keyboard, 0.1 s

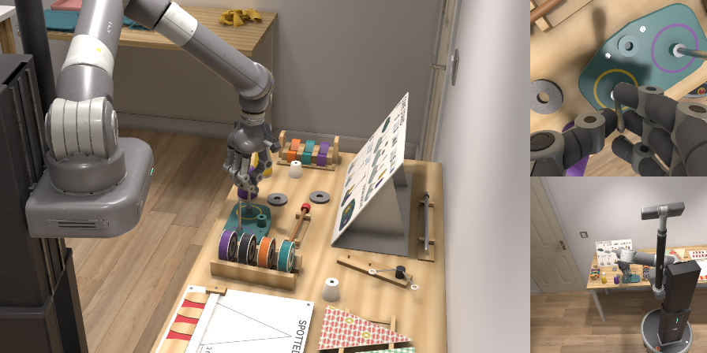R -32 898 1501, -5 100 -4, -78 -6 -62, 2, tips 0 -13 176, 30 3 175, 0 13 180, -30 4 176. Base. Camera 1010, 1 51 86, 100 -1 0

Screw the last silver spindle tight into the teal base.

> e3 x2 thumb 0 -6 2 middle 0 7 3 ring 0 1 0
